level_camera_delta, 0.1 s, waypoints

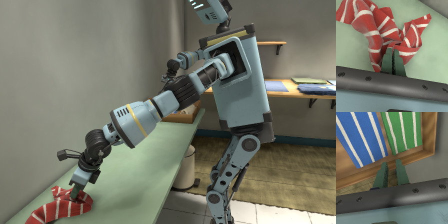R -23 431 1709, -26 96 7, -92 -27 28, 18. L -325 500 663, -49 87 4, 4 -2 100, 3. Base. Camera 548, -1 32 95, 100 3 0

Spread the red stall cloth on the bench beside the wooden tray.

R500500500 L499503496503502501497 B500500500
